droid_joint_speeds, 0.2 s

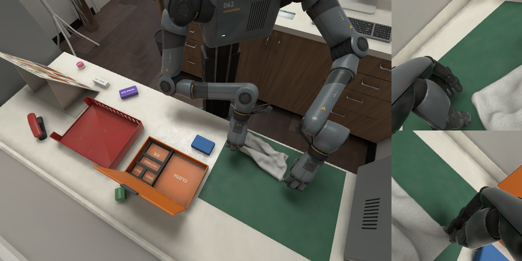R joints 16 24 -49 115 -10 -102 84, 487 -102 70, 1 2 -100, 84 -54 0, 0, tips 15 42 124, 24 48 124, 6 52 125, -13 48 121. L joints 49 39 -58 85 58 -48 7, 652 59 60, 0 -1 -100, -71 71 -1, 35, tips 17 -21 124, 26 -72 125, 6 -73 125, -15 -73 121. Torso joints 797. Base. Camera 747 -298 800, -45 5 -89, 22 97 -5

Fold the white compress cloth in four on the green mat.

[0.00, 0.00, 0.00, 0.00, 0.00, 0.00, 0.00, 1.00, 0.000, 0.000, 0.000, 0.000, 0.000, 0.000, 0.000, 0.000, 0.000, 0.000, 0.000, 0.000, 0.01, -0.13, -0.07, -0.04, -0.05, 0.01, -0.02, 0.63, 0.000, 0.000, 0.000, 0.000, 0.000, 0.000, 0.000, 0.000, 0.000, 0.000, 0.000, 0.000, 0.000, 0.000, 0.000, 0.00]
